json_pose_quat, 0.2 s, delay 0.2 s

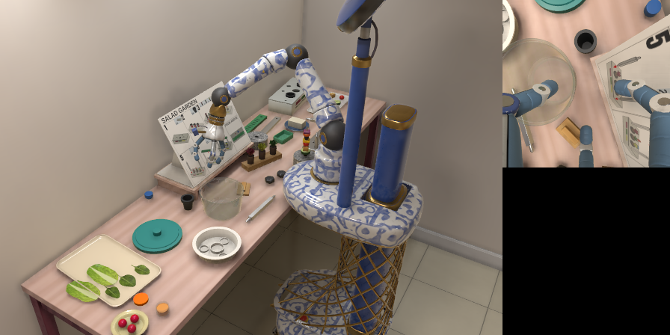R 473 235 1026, 2 36 -93, 66 -70 -25, 77, tips 0 -47 147, 41 23 147, -40 23 147. Base. Camera -552 1539 2074, 45 -71 -55, -84 -54 0
{"arm": {"position": [0.473, 0.235, 1.026], "rotation": [0.165, -0.920, -0.347, -0.075], "gripper": 0.077, "thumb": [0.000, -0.047, 0.147], "index": [0.041, 0.023, 0.147], "middle": [-0.040, 0.023, 0.147]}, "base": [0.000, 0.000, 0.000]}

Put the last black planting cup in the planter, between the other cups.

{"arm": {"position": [0.490, 0.338, 1.026], "rotation": [0.176, -0.896, -0.404, 0.057], "gripper": 0.078, "middle": [-0.041, 0.023, 0.147]}}
